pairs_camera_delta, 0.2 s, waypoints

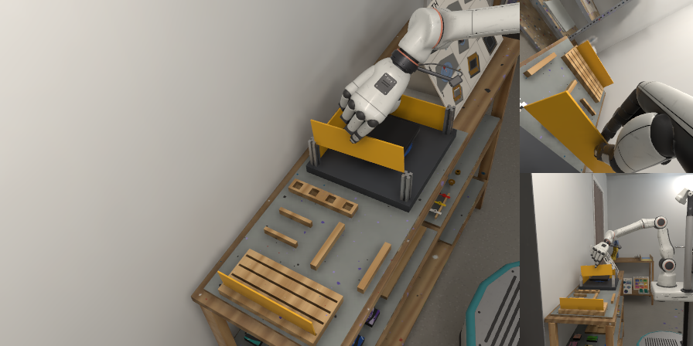R 232 -91 1325, -27 49 83, -62 57 -54, 0, tips 22 56 176, 24 76 178, 9 64 89, -14 61 80, -31 59 72. Base. Camera 1159, -15 -66 -74

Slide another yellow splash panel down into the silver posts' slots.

position x=+1 y=+2 z=+5 thumb thumb_x=+1 thumb_y=+17 thumb_z=-6 index index_x=+3 index_y=-16 index_z=-6 middle middle_x=+0 middle_y=+0 middle_z=+0 ring ring_x=+0 ring_y=+0 ring_z=+0 little little_x=+1 little_y=+0 little_z=+0 | base forward=+0 left=+0 turn_left=+0.0
